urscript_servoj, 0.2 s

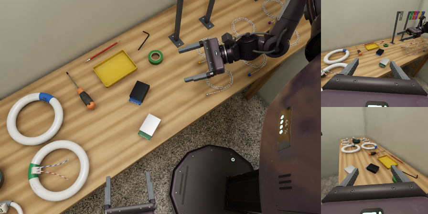R joints -44 76 -46 108 61 14 -133, 296 -332 167, 91 29 -31, 33 -94 11, 96. L joints 28 64 -78 109 -1 21 -147, 395 64 202, 31 -91 -29, -95 -29 -10, 93. Torso joints 895. Camera 305 95 866, 6 -35 -93, -98 -18 0
servoj([-0.7625, 1.3348, -0.8064, 1.8931, 1.0725, 0.2410, -2.3205]) # right
rq_move(32) # right
servoj([0.4914, 1.1228, -1.3697, 1.8946, -0.0214, 0.3722, -2.5573]) # left
rq_move(39) # left
set_torso([0.895])

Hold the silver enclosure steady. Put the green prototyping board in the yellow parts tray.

servoj([-0.6915, 1.3880, -0.8025, 1.9219, 0.8791, 0.2196, -2.3773]) # right
rq_move(42) # right
servoj([0.5649, 1.0261, -1.3975, 1.8188, -0.1554, 0.3440, -2.6015]) # left
rq_move(51) # left
